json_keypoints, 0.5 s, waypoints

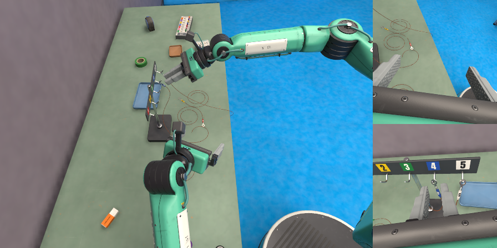R 826 138 226, 49 75 -44, 84 -55 0, 20. L 561 241 224, 29 -80 -53, -94 -35 1, 110. Camera 284 502 816, 47 -37 -80, -68 -73 -7
{"right": {"points": [767.1, 47.8, 279.5, 809.5, 148.6, 226.2, 842.8, 126.7, 226.1]}, "left": {"points": [526.2, 337.2, 287.4, 500.4, 218.7, 224.8, 622.2, 264.0, 223.8]}}

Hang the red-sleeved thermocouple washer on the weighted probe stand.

{"right": {"points": [761.2, 35.1, 281.4, 799.1, 136.3, 225.5, 833.2, 115.7, 225.5]}, "left": {"points": [526.2, 337.2, 287.4, 500.4, 218.7, 224.7, 622.2, 264.0, 223.9]}}
